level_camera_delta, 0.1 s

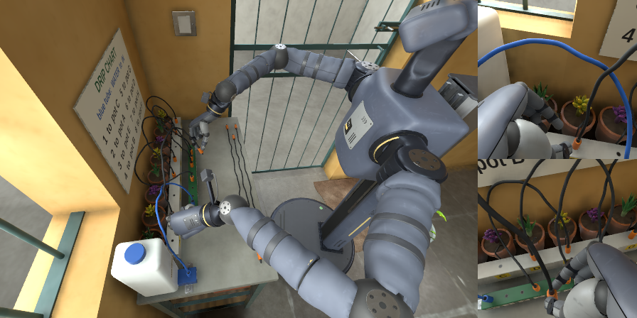R -114 576 558, 4 80 -60, -90 29 33, 2, tips 15 35 124, 16 59 125, 7 45 62, -10 44 56, -22 42 51. L -150 602 303, -37 75 55, 82 -1 57, 9, tips 15 -30 125, 15 -63 125, 6 -44 74, -9 -41 66, -21 -39 60. Base. Camera 751, 4 75 66, 100 -6 0

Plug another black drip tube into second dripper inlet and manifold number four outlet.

R485522494506516503498t502511497i502489496m500500500r500500500l500500500 L527480495503517501499t500500500i500500500m500500500r500500500l501500500 B500500500
